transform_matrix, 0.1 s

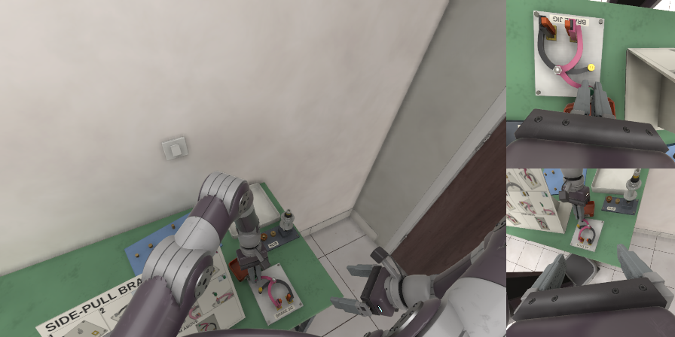R 265 -234 256, 36 55 -75, 79 -61 -7, 94. L 368 -4 49, -34 -11 -93, -34 94 1, 10. Base. Camera 22 -1 908, 72 1 -70, 1 -100 0
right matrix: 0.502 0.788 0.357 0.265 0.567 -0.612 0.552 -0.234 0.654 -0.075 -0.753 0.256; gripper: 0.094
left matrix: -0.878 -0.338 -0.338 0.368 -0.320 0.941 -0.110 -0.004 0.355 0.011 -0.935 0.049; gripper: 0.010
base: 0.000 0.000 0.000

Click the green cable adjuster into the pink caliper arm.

right matrix: 0.502 0.787 0.358 0.265 0.567 -0.612 0.551 -0.234 0.653 -0.074 -0.754 0.254
left matrix: -0.882 -0.340 -0.328 0.370 -0.321 0.940 -0.111 -0.004 0.346 0.008 -0.938 0.047; gripper: 0.000
